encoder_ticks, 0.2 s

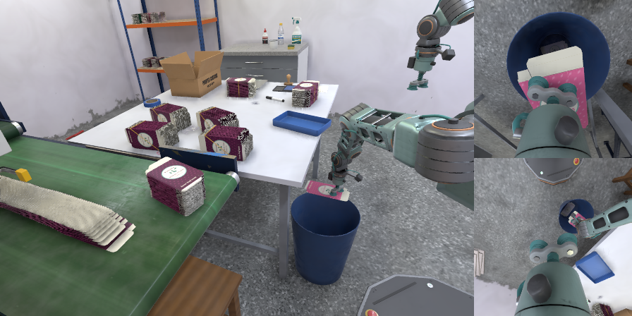R joints 148 20 61 115 62 -46 2, 425 -116 1033, 0 0 -100, 0 100 0, 40. L joints 81 -15 23 50 28 -27 9, 575 31 526, 0 0 -100, -20 98 0, 0. Torso joints 558. Camera -214 775 1343, 82 -28 -51, -36 -93 -8
3728,2281,2740,3352,2748,1526,2068,40,2965,1880,2305,2618,2364,1744,2146,0,558

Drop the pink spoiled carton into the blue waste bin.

3727,2281,2740,3352,2748,1526,2068,40,2961,1878,2303,2612,2362,1744,2145,0,558
